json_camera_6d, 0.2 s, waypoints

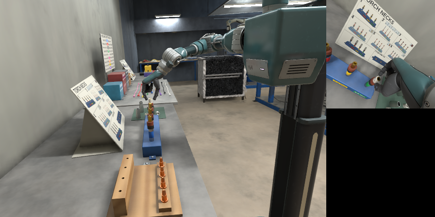R -64 -54 991, -1 96 28, -100 1 -6, 13, tips 15 27 124, 16 67 126, 7 44 68, -10 42 60, -22 40 55. Base. Camera 1180, -5 -96 -29
{"arm": {"position": [-0.064, -0.054, 0.991], "rotation": [0.059, 0.281, -0.958, -0.998, 0.005, -0.059], "gripper": 0.013, "thumb": [0.015, 0.027, 0.124], "index": [0.016, 0.067, 0.126], "middle": [0.007, 0.044, 0.068], "ring": [-0.010, 0.042, 0.060], "little": [-0.022, 0.040, 0.055]}, "base": [0.000, 0.000, 0.000]}

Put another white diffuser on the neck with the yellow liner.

{"arm": {"position": [-0.068, -0.074, 0.997], "rotation": [0.028, 0.282, -0.959, -1.000, -0.002, -0.030], "gripper": 0.015, "thumb": [0.015, 0.025, 0.124], "index": [0.015, 0.068, 0.126], "middle": [0.007, 0.043, 0.071], "ring": [-0.010, 0.040, 0.063], "little": [-0.022, 0.040, 0.056]}, "base": [0.000, 0.000, 0.000]}
